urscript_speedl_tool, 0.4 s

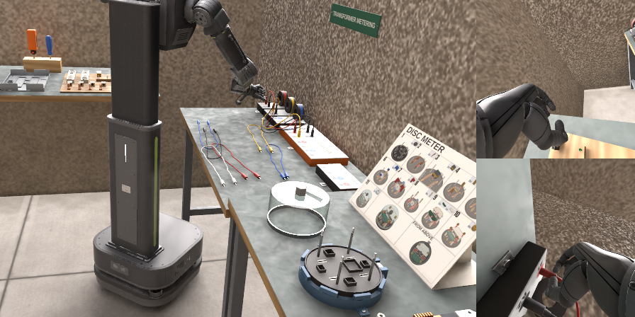R 204 670 2306, 90 43 0, 1 -2 100, 3, tips 14 27 91, 16 49 93, 5 38 53, -8 35 47, -18 34 43. L -460 388 2399, 4 100 -2, -57 1 -82, 11, tips 15 -23 91, 14 -56 92, 5 -37 63, -9 -34 56, -18 -33 50. Base. Camera 731, 3 40 91, 100 -8 0

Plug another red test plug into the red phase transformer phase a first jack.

speedl(in_tool([-0.127, -0.056, -0.133, 0.07, 0.30, 0.02]), a=5) # right
rq_move(216) # right
set_thumb([0.000, -0.013, 0.000]) # right
set_index([-0.003, 0.019, -0.002]) # right
set_middle([0.000, 0.000, 0.013]) # right
set_ring([0.000, -0.002, 0.012]) # right
set_little([-0.001, -0.003, 0.010]) # right
speedl(in_tool([-0.095, 0.031, 0.192, 0.05, 0.42, -0.38]), a=5) # left
rq_move(220) # left
set_thumb([0.000, 0.000, 0.000]) # left
set_index([0.000, 0.000, 0.000]) # left
set_middle([0.000, 0.000, 0.000]) # left
set_ring([0.000, 0.000, 0.000]) # left
set_little([0.000, 0.000, 0.000]) # left
set_base([0.000, 0.000, 0.000])
